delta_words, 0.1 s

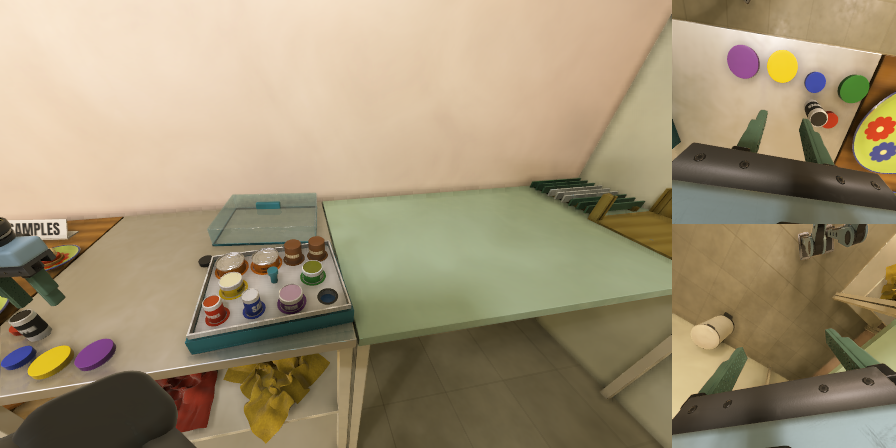R 422 113 -92, 0 100 0, -87 0 49, 110. L -539 345 294, 0 100 0, -100 0 -8, 46. Base. Head 30 32. Camera 450, 0 53 85, 100 0 0

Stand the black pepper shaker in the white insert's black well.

R right 0 L left 43 down 10 near 2 tipaway 0 B500500500
